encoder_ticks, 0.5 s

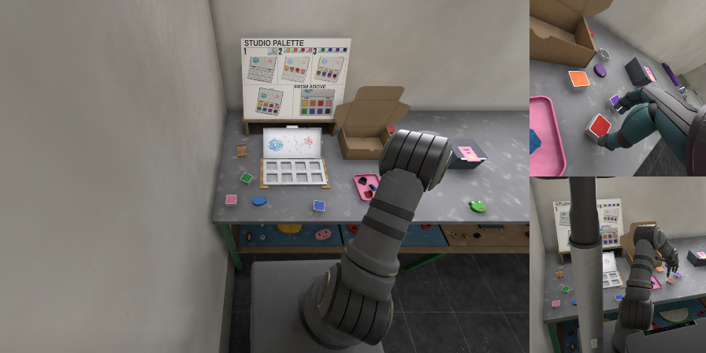R joints 24 45 -23 93 22 10 0, 459 -377 74, 0 0 -100, 55 -84 -1, 52, tips 13 7 105, 18 72 106, 3 71 106. Torso joints 589. Base. Head -1 54. Camera 13 155 732, 59 -1 -81, -2 -100 0
2319,2562,1782,3103,2303,2164,2050,52,13,7,105,18,72,106,3,71,106,589,0,0,2048,2032,2662

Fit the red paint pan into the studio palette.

2367,2572,1826,3089,2299,2151,2017,52,13,7,105,18,72,106,4,71,106,589,0,0,2048,2031,2662
